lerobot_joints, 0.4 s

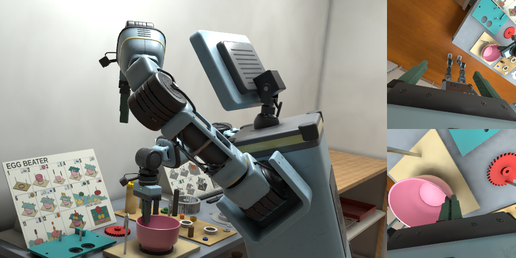R joints 109 45 -102 102 92 -77 5, 476 -224 923, -6 5 -100, 77 -63 -8, 3. L joints 152 31 -89 88 -53 113 -116, 406 161 1332, 0 0 -100, 0 -100 0, 110. Torso joints 464. Base. Camera -104 1510 1544, 24 -96 -16, -96 -26 9
{"right_j1.pos": 108.9, "right_j2.pos": 45.4, "right_j3.pos": -102.3, "right_j4.pos": 101.6, "right_j5.pos": 91.9, "right_j6.pos": -77.1, "right_j7.pos": 5.0, "right_grip.pos": 2, "left_j1.pos": 151.6, "left_j2.pos": 31.3, "left_j3.pos": -89.4, "left_j4.pos": 87.5, "left_j5.pos": -52.7, "left_j6.pos": 112.5, "left_j7.pos": -115.9, "left_grip.pos": 100, "t1.pos": 464.3, "forward.pos": 0.0, "left.pos": 0.0, "turn_left.pos": 0.0}

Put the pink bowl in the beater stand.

{"right_j1.pos": 108.0, "right_j2.pos": 45.3, "right_j3.pos": -102.4, "right_j4.pos": 101.3, "right_j5.pos": 91.3, "right_j6.pos": -76.4, "right_j7.pos": 5.0, "right_grip.pos": 0, "left_j1.pos": 151.6, "left_j2.pos": 31.3, "left_j3.pos": -89.4, "left_j4.pos": 87.6, "left_j5.pos": -52.6, "left_j6.pos": 112.5, "left_j7.pos": -115.8, "left_grip.pos": 100, "t1.pos": 464.4, "forward.pos": 0.0, "left.pos": 0.2, "turn_left.pos": 0.0}
